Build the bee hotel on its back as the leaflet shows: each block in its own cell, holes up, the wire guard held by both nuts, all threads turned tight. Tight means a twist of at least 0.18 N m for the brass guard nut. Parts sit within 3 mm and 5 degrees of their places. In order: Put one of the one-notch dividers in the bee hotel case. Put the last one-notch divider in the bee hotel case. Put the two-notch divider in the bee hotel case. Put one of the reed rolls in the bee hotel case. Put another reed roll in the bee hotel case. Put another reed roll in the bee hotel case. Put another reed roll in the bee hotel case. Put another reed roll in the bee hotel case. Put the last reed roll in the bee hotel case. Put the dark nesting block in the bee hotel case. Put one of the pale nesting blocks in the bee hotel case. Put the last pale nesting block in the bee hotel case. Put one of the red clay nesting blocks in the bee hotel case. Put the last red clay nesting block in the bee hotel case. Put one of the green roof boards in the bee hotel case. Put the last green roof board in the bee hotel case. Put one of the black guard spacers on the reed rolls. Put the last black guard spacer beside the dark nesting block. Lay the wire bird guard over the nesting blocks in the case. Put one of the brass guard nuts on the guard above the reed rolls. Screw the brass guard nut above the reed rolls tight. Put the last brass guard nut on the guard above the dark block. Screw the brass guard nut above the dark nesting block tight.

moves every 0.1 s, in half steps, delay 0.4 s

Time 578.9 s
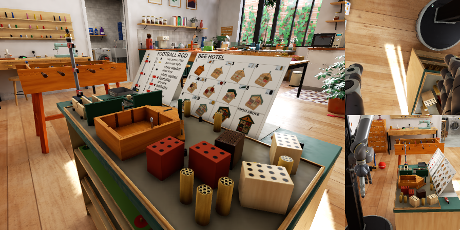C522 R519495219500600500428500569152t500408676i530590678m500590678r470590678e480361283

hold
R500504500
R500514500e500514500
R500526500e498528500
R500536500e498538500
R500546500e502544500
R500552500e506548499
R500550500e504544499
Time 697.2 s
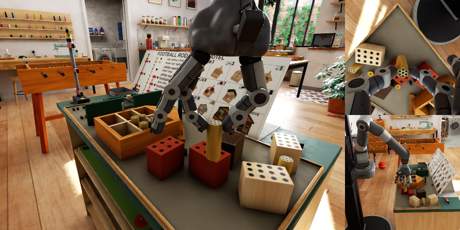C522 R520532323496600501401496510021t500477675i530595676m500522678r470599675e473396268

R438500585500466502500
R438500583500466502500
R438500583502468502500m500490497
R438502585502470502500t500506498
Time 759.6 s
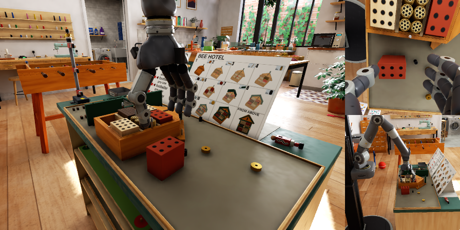C522 R496542356502600502570498571092t500441676i530556678m500556678r470557678e465392307

hold
hold
R500510500t500501500
R500520500t500504500i500498500m500498500r500498500
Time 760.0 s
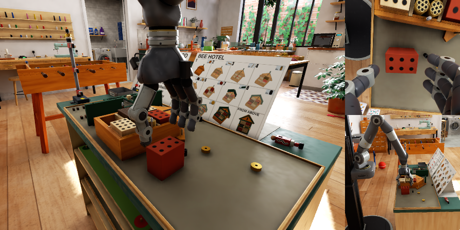C522 R498547348501600502569497573092t500441676i530556678m500556678r470557678e467393305

R500532500t500502500
R500538500t500504500
R500532500t500499500
R498522500t500499500r500499500
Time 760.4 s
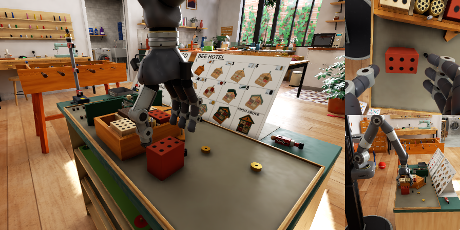C522 R498548347501600502569498573092t500441676i530556678m500556678r470557678e468394306

R498512498t500499500
hold
hold
Rt500504500i500496500m500496500r500496500
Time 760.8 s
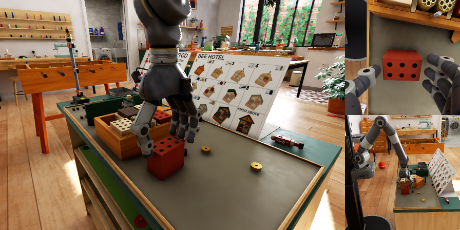C522 R498555348501600501569498573087t500444676i530555678m500555678r470555678e473398310

Rt500505500i500495500m500495500r500495500
Ri500495500m500495500r500495500
Rt500505500i500495500m500495500r500495500
Rt500503500i500498500m500499500r500499500
Rt500509499i500496500m500495500r500496500
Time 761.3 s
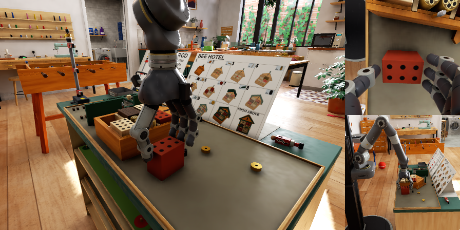C522 R498557347501600502569498573087t500444676i530554678m500554678r470554678e473398312

Rt500515498i500493499m500492499r500493499
Rt500516498i500492499r500492499
R502498502i500492499m500491499r500492499
R502486502t500512499i500493500m500492500r500494500
R500476500t500510499i500494500m500494500r500495500
R498470498t500508500i500495500m500495500
